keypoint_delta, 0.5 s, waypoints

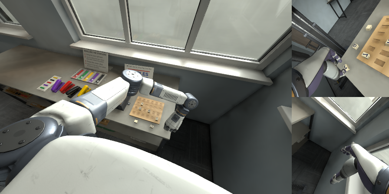R 548 371 23, 0 100 0, 38 0 93, 96, tips 15 -12 123, 21 106 124, 4 106 125, -13 107 122, -28 104 102. L 145 621 228, 0 100 0, 70 0 72, 15, tips 15 -26 124, 15 -68 125, 7 -43 74, -10 -40 66, -21 -39 60. Base. Head 22 53. Camera 676, 0 80 60, 100 0 0

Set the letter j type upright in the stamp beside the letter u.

R500500500 L499533499503500504498500496t500500500i500500500m500500499r500500500l499500500 B500500500
